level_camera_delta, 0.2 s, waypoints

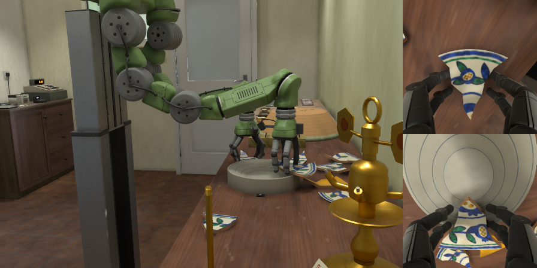R 251 329 1128, 1 100 -2, 48 1 88, 58, tips 19 -37 146, 18 37 146, -18 44 146, -18 -45 147. L 168 377 1428, 0 100 0, -97 0 -24, 71, tips 18 43 146, 18 -43 146, -18 -42 146, -18 41 146. Base. Camera 392, -1 19 98, 100 3 0

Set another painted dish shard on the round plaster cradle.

R500500500500500500506t500497500i500503500m500507500r500502500 L500501500500500500499t500501500i500501500m500505500r500496500
